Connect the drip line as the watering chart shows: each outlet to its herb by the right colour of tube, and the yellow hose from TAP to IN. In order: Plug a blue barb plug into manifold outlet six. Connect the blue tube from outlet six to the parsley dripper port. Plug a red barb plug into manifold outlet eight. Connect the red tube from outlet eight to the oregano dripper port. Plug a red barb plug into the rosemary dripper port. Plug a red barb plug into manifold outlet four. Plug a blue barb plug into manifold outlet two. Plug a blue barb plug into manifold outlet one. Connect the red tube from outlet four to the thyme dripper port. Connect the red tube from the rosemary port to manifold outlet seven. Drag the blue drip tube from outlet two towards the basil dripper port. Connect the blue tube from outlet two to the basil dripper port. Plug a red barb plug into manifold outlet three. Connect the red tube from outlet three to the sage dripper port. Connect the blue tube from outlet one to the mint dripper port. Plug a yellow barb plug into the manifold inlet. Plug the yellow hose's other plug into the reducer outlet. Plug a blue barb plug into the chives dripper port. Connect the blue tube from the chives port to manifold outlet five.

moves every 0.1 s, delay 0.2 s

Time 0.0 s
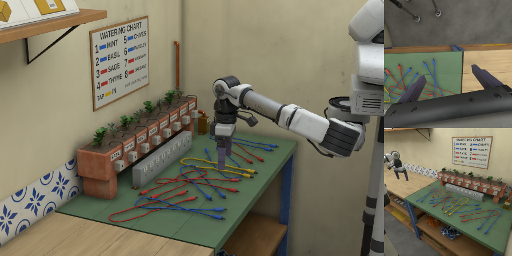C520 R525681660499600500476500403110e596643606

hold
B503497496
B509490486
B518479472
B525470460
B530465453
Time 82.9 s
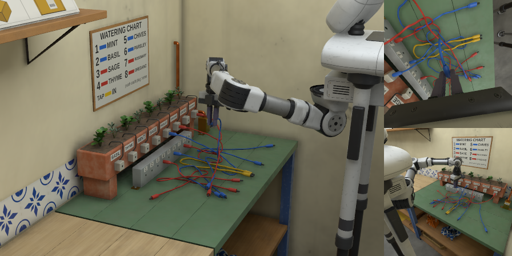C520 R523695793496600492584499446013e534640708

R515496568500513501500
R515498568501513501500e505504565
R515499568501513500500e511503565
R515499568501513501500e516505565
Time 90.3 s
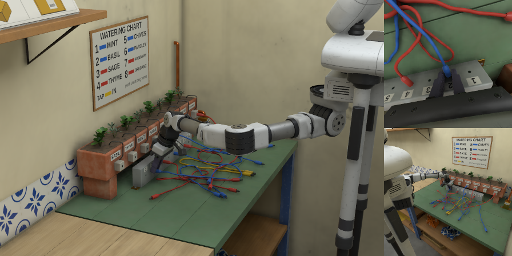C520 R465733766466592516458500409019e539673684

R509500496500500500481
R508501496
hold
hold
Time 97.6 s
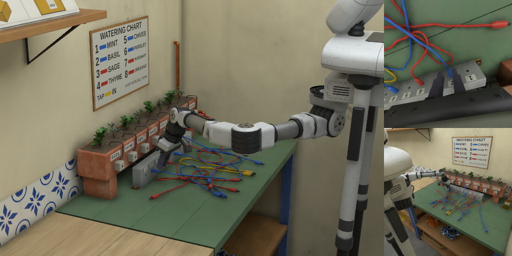C520 R475726761470593523438500421021e546669672

R521499489500540499500e512510487
R520500489500540499500e508509492
R519500490500540499500e504506496
R518500490500540499500e501508500
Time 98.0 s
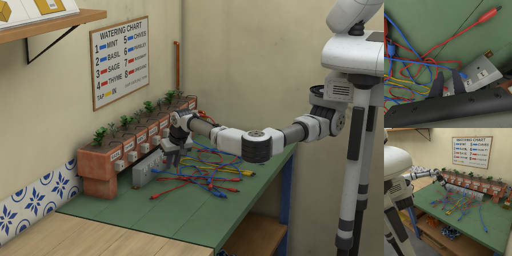C520 R485725756487593535406499466021e551674666

R517500490500540499500e498507503
R517500490500540500500e496504505
R517501491500540500500e494500506
R517500491500540500500e492498508
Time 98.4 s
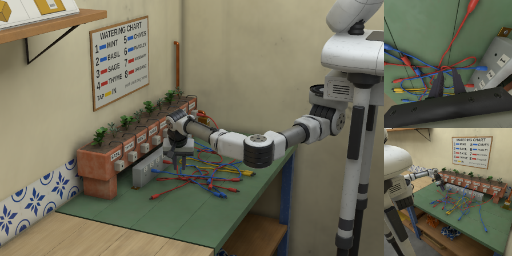C520 R492725751508593536402500522021e551676667

R517500490500540500500e492500509
R516499490500540500500e492497509
R516500490500540500500e493496508
R517502490499540500500e494497507
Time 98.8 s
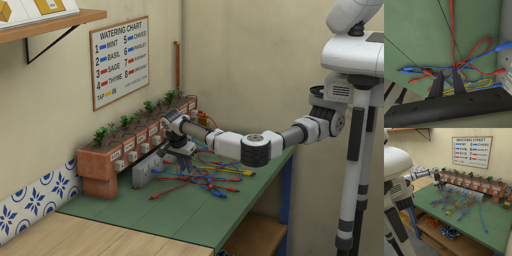C520 R499725747525593526430499572021e548676670

R517500490500540500500e495494506
R517501490500540500500e495482505
R517501489500539500500
R518502489500539500500
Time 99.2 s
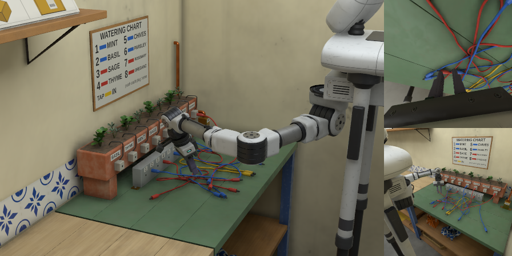C520 R505726743534594510473499596021e547674672

R519503488500540500500
R521504487500540500500
R522505487501539500500
R522506487501536500500
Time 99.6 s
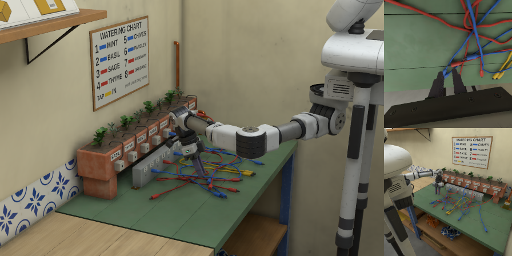C520 R513727738532594487536500593021e547671671

R521508488500532500500
R518510489500522499500
R514511492500512499500
R508507495
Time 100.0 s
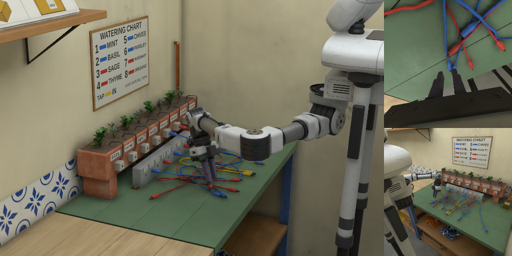C520 R522730733522594474576500565021e550672667

hold
hold
R500500500
hold
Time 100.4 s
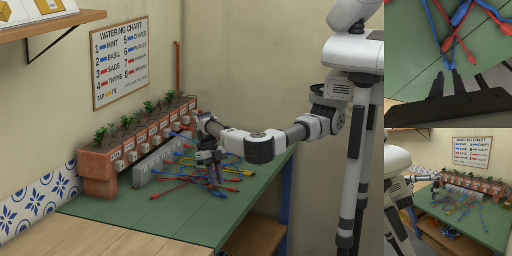C520 R525732731521594473580500560021e552673665

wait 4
R500500501
hold
hold
hold
R495505505500499500496e494493506
R490510509500497500500e490488510
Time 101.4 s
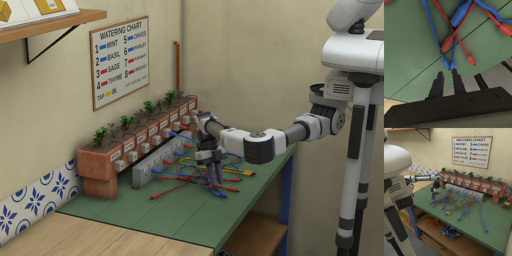C520 R525732731521594473580500560021e552673666

R490516508500495501500e491485509
R495520504500495501500e494488506
R500519499501496501500e499495501
R504515496501497500500
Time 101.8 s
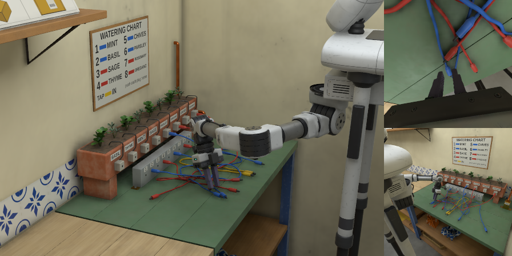C520 R522738734522594474576500565017e548668669

R507509492
R509504492
R506500494
R503500497
